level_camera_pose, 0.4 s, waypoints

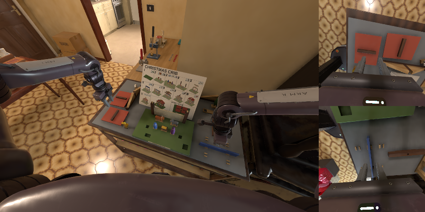R 303 556 196, 24 97 -8, 32 0 95, 26. L -322 530 438, 0 100 0, 24 0 97, 36. Base. Head 4 52. Camera 674, 0 79 61, 100 0 0
R576639299524597492532500595026 L419633359500600500524500597036 B500500500 E500500

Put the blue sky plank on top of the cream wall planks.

R582643296525597492532500595026
